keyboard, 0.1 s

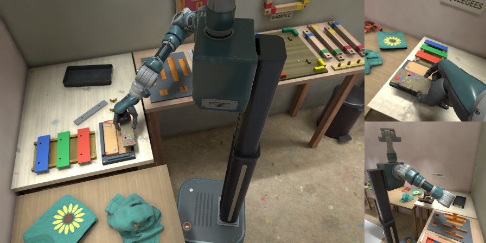R -240 926 740, 3 92 -39, -97 -7 -24, 28, tips 15 17 124, 15 75 125, 7 44 63, -10 42 56, -22 42 51. Base. Camera 1005, -1 77 64, 100 1 0

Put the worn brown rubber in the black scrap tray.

> r1 x15
